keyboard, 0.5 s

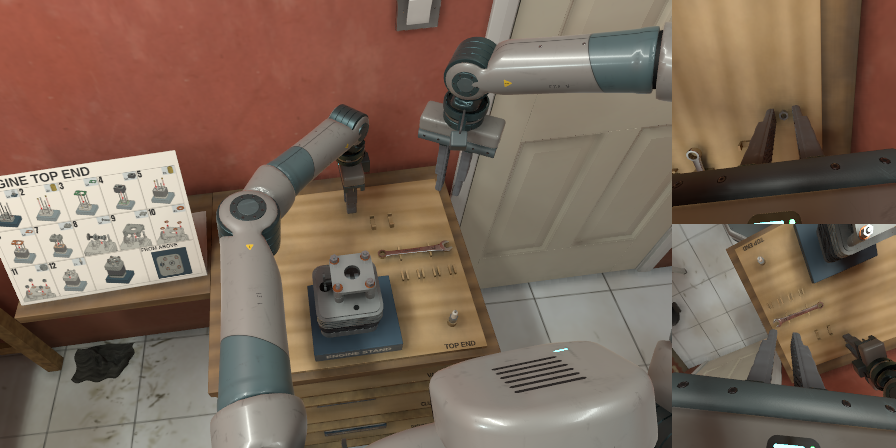R 180 732 615, 0 100 0, -91 0 41, 22. L -6 989 780, 0 100 0, -16 0 99, 26. Base. Camera 1017, -3 81 59, 100 4 0

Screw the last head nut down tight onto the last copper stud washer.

L> f1 x26
